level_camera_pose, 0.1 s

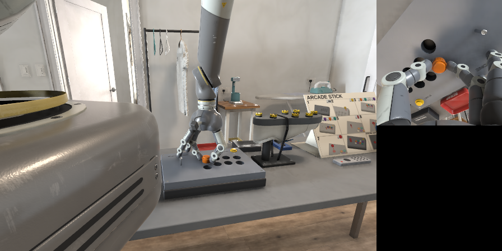R 60 293 637, 0 100 0, -85 0 53, 28, tips 0 -27 175, 30 99 175, 0 24 178, -30 99 175. Base. Camera 377, 0 27 96, 100 2 0
R515573409500600500415500553028t500500500i500500500m500500500r500500500 B500500500

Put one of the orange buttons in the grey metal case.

R515573409500600500415500553031t500498500m500502500
